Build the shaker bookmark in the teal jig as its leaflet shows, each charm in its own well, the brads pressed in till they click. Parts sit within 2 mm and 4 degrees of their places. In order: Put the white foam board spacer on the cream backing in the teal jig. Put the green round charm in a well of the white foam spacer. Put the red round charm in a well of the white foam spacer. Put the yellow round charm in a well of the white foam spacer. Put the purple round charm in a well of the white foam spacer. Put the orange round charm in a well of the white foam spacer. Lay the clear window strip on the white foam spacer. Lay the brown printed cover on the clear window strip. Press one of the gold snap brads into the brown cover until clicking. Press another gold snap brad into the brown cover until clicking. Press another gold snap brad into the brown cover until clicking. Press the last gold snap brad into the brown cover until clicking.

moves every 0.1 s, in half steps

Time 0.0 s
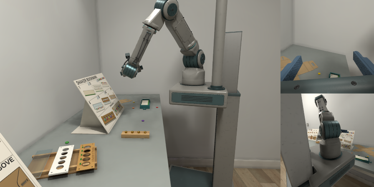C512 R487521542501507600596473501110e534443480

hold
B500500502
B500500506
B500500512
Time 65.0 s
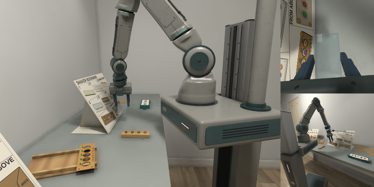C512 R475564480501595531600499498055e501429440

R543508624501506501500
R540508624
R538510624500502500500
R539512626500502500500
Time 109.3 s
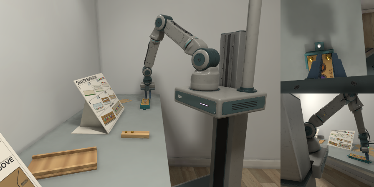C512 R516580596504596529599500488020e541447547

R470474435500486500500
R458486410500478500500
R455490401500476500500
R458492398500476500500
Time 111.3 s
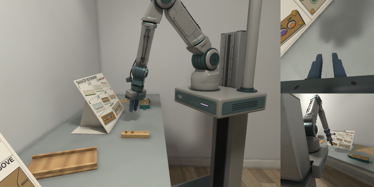C512 R488574488480595522574500567020e528436459

R501506390500476500500e518502460
R504508389500476500500e516502471
R505508391500476500500e516506465
R510508392499476499500e514508464
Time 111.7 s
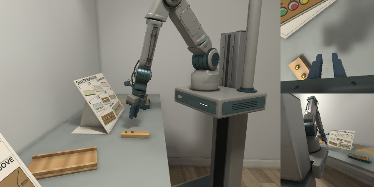C512 R489576461476595518559500581020e532437450

R510508395499478499500e511508467
R509508413500480500500e509510473
R506506437500486500500
R504504466500492500500
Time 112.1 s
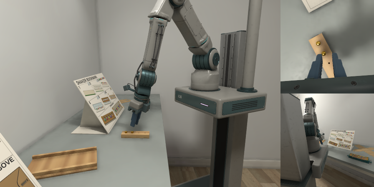C512 R491577442474595515546499589020e533439444

R501502487
hold
hold
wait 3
R500498503
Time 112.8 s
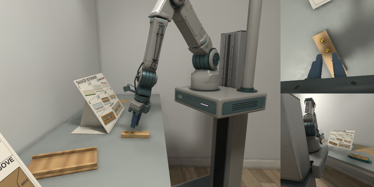C512 R491578441474595514545499589020e534439444

hold
hold
hold
R490512505
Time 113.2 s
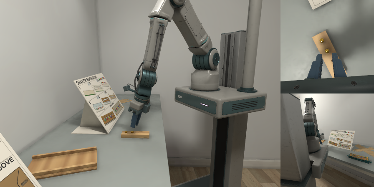C512 R491577441474595514545499589020e534439444

R483524509
R483526509
R487524505497500500500
R494520503
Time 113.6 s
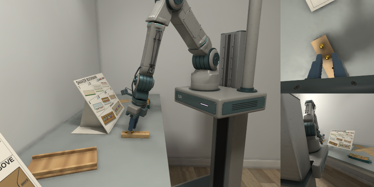C512 R488583442474596513546500589020e531444441

R497518503
R497510500
hold
hold
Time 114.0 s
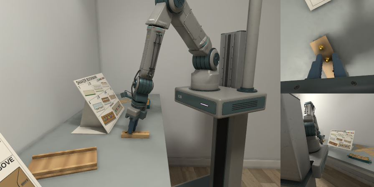C512 R487585443474596513546500589020e531446438

R500500500500500500480
hold
hold
hold
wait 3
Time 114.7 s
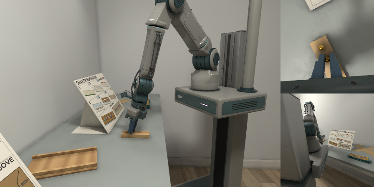C512 R487585443474596513545500589010e531447438

R500478503
R499458510
R497456541500510500500
R493468575500520500500
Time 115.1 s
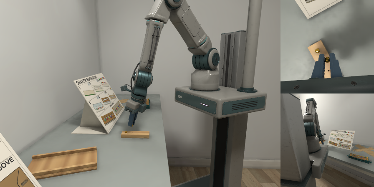C512 R487578449474596514550501587010e531440446

R491478595500524500500
R494486604501526499500
R496490605501528499500
R497492606500528500500
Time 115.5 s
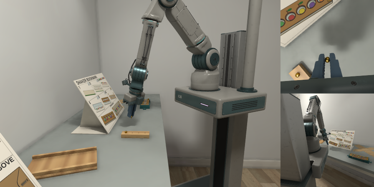C512 R486575471478596519566500575010e528436458

R501492605500526500500
R504494605501526501500
R506496606501528501500
R510498604501528499500
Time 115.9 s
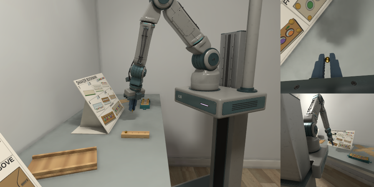C512 R487574494482595524580500560010e525435467

R513498604500528500500
R514500606500528500500
R517502603500526500500
R520504603500526500500
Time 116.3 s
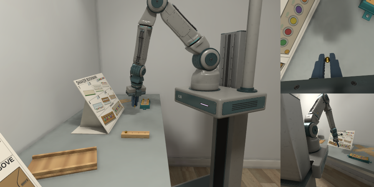C512 R490574517487596527591500542010e523436482

R523504602500528500500
R527506601501528499500
R528508599501526499500
R528508599501526501500
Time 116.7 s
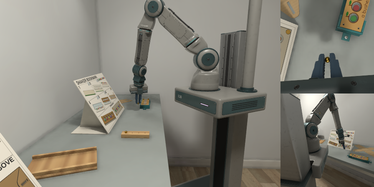C512 R496576538494596529597499523010e522437498

R531508594501526501500
R530508585500524500500
R524506566500518500500
R515504543500512500500
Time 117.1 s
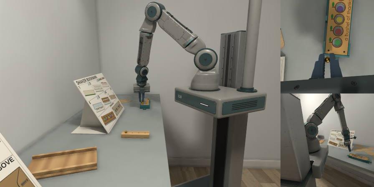C512 R502577555498596530600500507010e523439513

R506502520
hold
R500500500
hold
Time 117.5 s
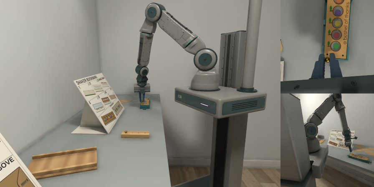C512 R503577556499595530600500506010e524440515

hold
hold
R499506507
R499514513
R498516511
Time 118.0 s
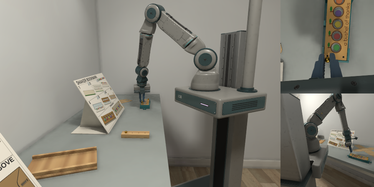C512 R502579558499595530600500506010e523441516

R499516504
R500514500
R500512500
hold
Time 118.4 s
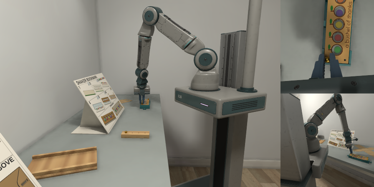C512 R502582558499595530600500506010e520444515

R500502500
hold
hold
hold
R500510500
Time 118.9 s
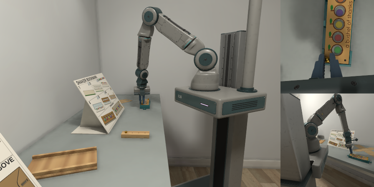C512 R502582559499595530600500506010e519444515

R500518500
R500518500
R500522500
hold
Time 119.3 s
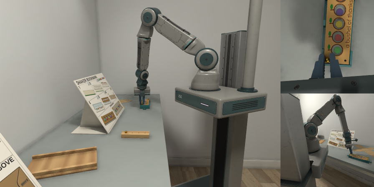C512 R502583558498595530600500506010e517446513

hold
R500512500
R500502500
R500500500
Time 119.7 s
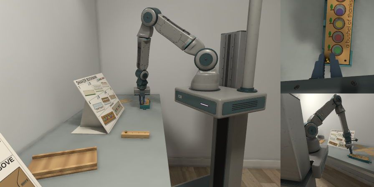C512 R502583558499595530600500506010e518445514

hold
hold
hold
hold
R501502499
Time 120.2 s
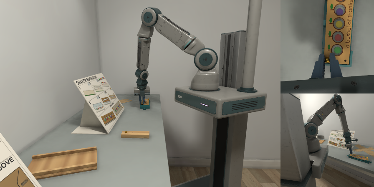C512 R502583558499595530600500506010e518445514

hold
hold
hold
R500502500500500500510
hold
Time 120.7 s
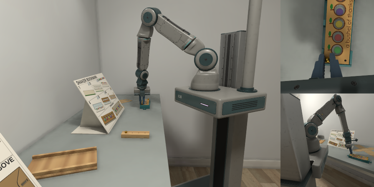C512 R502583558498595530600500506015e518446513

hold
hold
R498490496
R497470492
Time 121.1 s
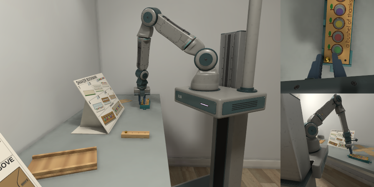C512 R502583558498595530600500506020e518445514

R492460471500494500500
R482470437500484500500
R471482411500476500500
R468488399500474500500
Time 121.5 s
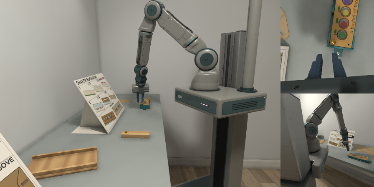C512 R498576546495595530599500516020e522438505

R470490399500474500500
R473492399500474500500
R475496398500472500500
R476496396500472500500
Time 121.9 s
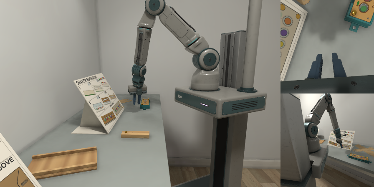C512 R493574527490595528594500533020e521436487

R479496396499474499500
R480498397499474499500
R480500397500474500500
R483500395500474500500
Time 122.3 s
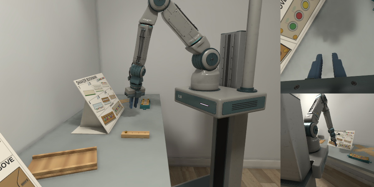C512 R487574501484595525584500554020e524435474

R487502393500472500500
R489502394500472500500
R491504394500474500500
R491506394499474501500
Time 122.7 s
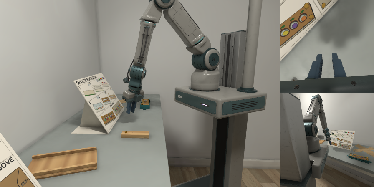C512 R485574478479595522571499570020e526436463

R493508396499474501500
R494510394500472500500
R497510397500474500500
R499510401499476499500
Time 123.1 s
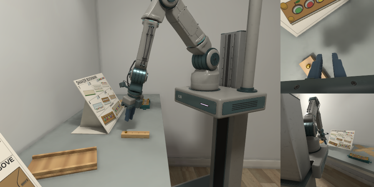C512 R484576455475595517556500583020e528439454

R501508419499478499500
R501506443500484500500
R499504466
R499502486
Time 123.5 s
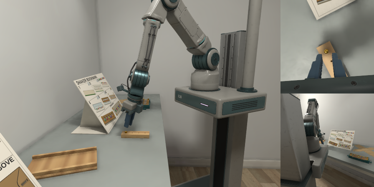C512 R484578442474595514546499589020e528441450

hold
hold
R501500501500498500500
R499502501
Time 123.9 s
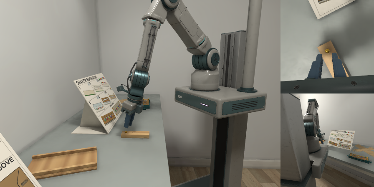C512 R484578441474595514545499589020e528441450

R492510506
R485520508
R485526508
R488524508
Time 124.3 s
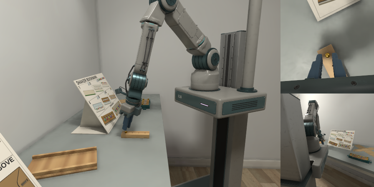C512 R481581443474595514545499589020e525444448

R493522505
R496518502
hold
hold
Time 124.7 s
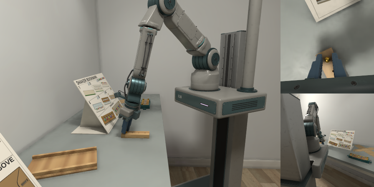C512 R480585443474595514545499589020e524447446

hold
R500500500500500500480
hold
hold
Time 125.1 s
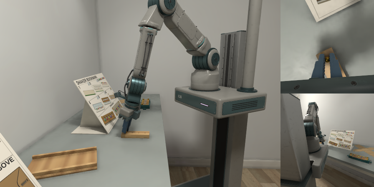C512 R480585443474595514545499589010e524447446

R501500501
hold
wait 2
R499478501
R499458510500502500500
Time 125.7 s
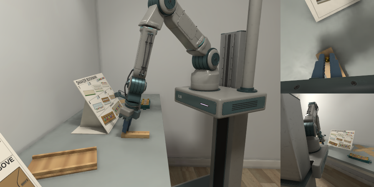C512 R480585443474595514545499589010e524446447

R498456544500512500500
R496468578499522499500
R497480598499528499500
R499486608500532500500
